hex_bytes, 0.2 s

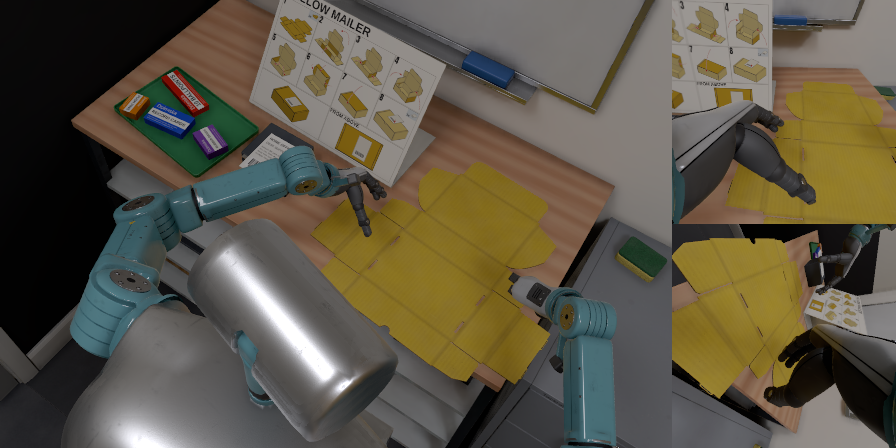R 429 1131 590, 41 85 34, -73 8 67, 45, tips 15 17 124, 21 77 126, 4 77 125. L 125 1119 777, 54 77 -34, -27 -22 -94, 96, tips 15 12 123, 21 -106 124, 4 -106 125. Base. Camera 1991, 4 83 55, 100 -4 0

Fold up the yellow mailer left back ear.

87981A8C68008008008788008008008008008008008008007737CD8B4800800800000800800800800800800800800800800800800
